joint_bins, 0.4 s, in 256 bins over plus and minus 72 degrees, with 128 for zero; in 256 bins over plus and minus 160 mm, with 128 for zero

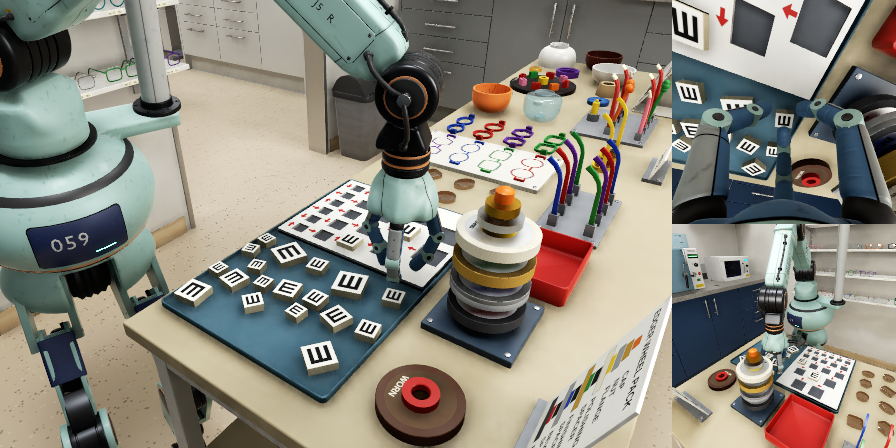R joints -35 47 79 -6 48 30, 466 345 52, -1 0 -100, 99 16 -1, 32, tips 0 -25 146, 21 12 145, -19 11 145. Torso joints 275. Base. Camera 905 -59 485, -70 48 -52, 57 82 -2

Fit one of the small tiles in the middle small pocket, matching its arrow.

132 131 126 128 126 119 67 128 128 128 128 128 128 128 128 128 128 128 128 128
